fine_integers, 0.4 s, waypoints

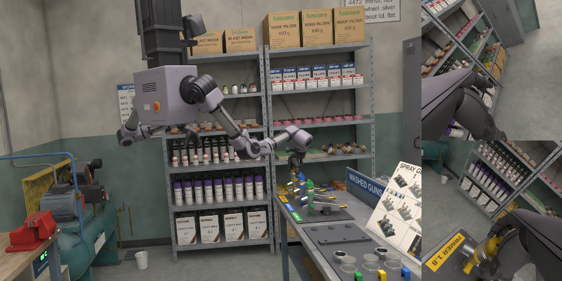R 576 -277 142, 0 0 -100, 54 84 0, 46, tips 15 16 124, 23 77 125, 5 77 125, -11 40 66, -27 38 59. L 400 362 283, 0 0 -100, -100 0 0, 96, tips 15 12 123, 26 -105 124, 5 -106 125, -16 -106 122, -40 -102 103. Base. Camera -892 -1358 583, 64 76 -13, 76 -65 -8
57647,-27664,14184,8839,30097,-43,4637,1501,1590,12416,2322,7724,12539,500,7729,12507,-1132,4020,6595,-2713,3798,5918,40034,36225,28254,22213,-22216,-4,9600,1502,1198,12309,2592,-10543,12444,500,-10619,12530,-1612,-10633,12168,-3972,-10202,10318,0,0,0

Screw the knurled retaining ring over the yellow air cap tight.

57710,-27584,14204,9269,29988,-33,3655,1501,2090,12416,2322,7224,12539,500,7229,12507,-1140,4019,6605,-2740,3792,5927,40072,36220,28271,22213,-22220,-2,9600,1502,1196,12310,2592,-10541,12444,500,-10617,12530,-1612,-10633,12169,-3972,-10202,10319,-3,-11,0
